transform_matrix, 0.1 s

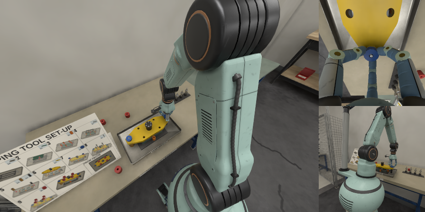R 352 -106 99, 1 0 -100, 86 -52 1, 23, tips 0 -21 145, 15 11 146, -16 11 146. Base. Camera 36 165 694, 53 -37 -77, -57 -82 0
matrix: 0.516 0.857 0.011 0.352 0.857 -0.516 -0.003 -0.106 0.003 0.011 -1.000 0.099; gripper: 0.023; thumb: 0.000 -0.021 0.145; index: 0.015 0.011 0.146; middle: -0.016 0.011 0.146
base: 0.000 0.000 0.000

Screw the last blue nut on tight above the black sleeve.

matrix: 0.839 0.544 0.003 0.349 0.544 -0.839 -0.001 -0.105 0.002 0.002 -1.000 0.099; gripper: 0.008; thumb: 0.000 0.005 0.130; index: -0.017 -0.012 0.118; middle: 0.018 -0.013 0.117
